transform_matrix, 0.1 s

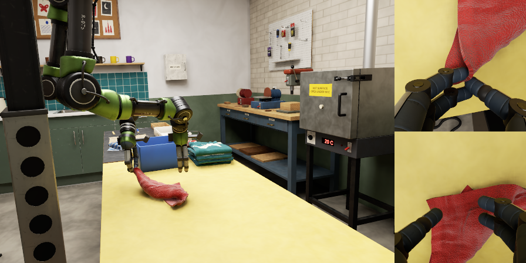R 379 -127 905, 2 -1 -100, -39 -92 0, 44, tips 0 -31 146, 12 30 147, -12 30 146. L 227 23 888, 7 -1 -100, -54 -84 -3, 0, tips 0 14 142, 12 1 145, -12 9 141. Base. Camera -111 -1113 1227, 49 86 -17, 86 -50 -4
right matrix: 0.921 -0.389 0.017 0.379 -0.389 -0.921 -0.012 -0.127 0.021 0.004 -1.000 0.905; gripper: 0.044; thumb: 0.000 -0.031 0.146; index: 0.012 0.030 0.147; middle: -0.012 0.030 0.146
left matrix: 0.837 -0.543 0.067 0.227 -0.544 -0.839 -0.009 0.023 0.061 -0.029 -0.998 0.888; gripper: 0.000; thumb: 0.000 0.014 0.142; index: 0.012 0.001 0.145; middle: -0.012 0.009 0.141
base: 0.000 0.000 0.000

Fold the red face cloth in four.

right matrix: 0.921 -0.389 0.008 0.372 -0.389 -0.921 -0.006 -0.106 0.010 0.003 -1.000 0.895
left matrix: 0.855 -0.513 0.068 0.219 -0.514 -0.858 -0.015 0.020 0.066 -0.022 -0.998 0.888; thumb: 0.000 -0.004 0.134; index: 0.012 0.019 0.135; middle: -0.012 0.017 0.136
